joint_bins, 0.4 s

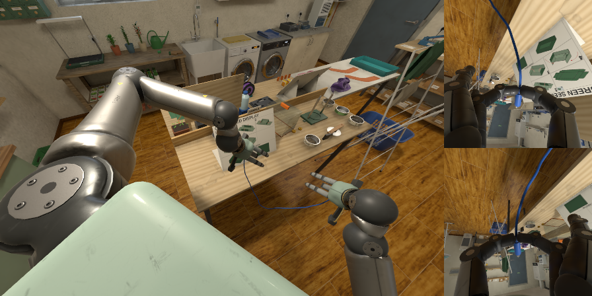R joints 5 20 -23 132 16 -97 -74, 527 -196 310, 60 -4 -80, 5 100 -1, 0, tips 0 -13 129, 23 87 140, 0 6 132, -23 88 141. L joints 88 49 -97 132 -71 -40 75, 514 156 320, 57 -11 -82, 7 99 -9, 0, tips 0 12 129, 23 -78 145, 0 -6 131, -23 -78 145. Torso joints 916. Base. Camera 120 39 837, 53 34 -78, 53 -85 0

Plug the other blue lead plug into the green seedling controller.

128 127 128 128 128 128 127 0 128 128 128 128 128 128 128 128 128 128 128 128 128 128 128 127 128 128 128 1 128 128 128 128 128 128 128 128 128 128 128 128 128 87 207 108
